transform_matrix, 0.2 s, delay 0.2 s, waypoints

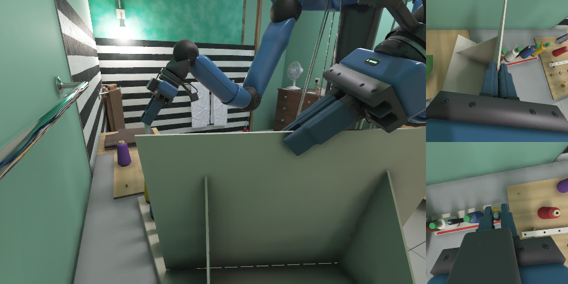R 644 -337 278, 52 -23 -82, -39 -92 1, 17. L 711 133 353, 41 -60 -69, -70 -69 18, 7. Base. Camera 967 227 443, -69 -63 -36, -68 73 2
right matrix: 0.760 -0.387 0.522 0.644 -0.314 -0.922 -0.226 -0.337 0.569 0.008 -0.822 0.278; gripper: 0.017
left matrix: 0.582 -0.702 0.411 0.711 -0.406 -0.689 -0.601 0.133 0.704 0.183 -0.686 0.353; gripper: 0.007
base: 0.000 0.000 0.000

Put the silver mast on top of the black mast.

right matrix: 0.764 -0.384 0.518 0.670 -0.314 -0.923 -0.221 -0.244 0.563 0.006 -0.826 0.278; gripper: 0.000
left matrix: 0.583 -0.705 0.404 0.710 -0.408 -0.685 -0.604 0.133 0.702 0.187 -0.687 0.354; gripper: 0.000
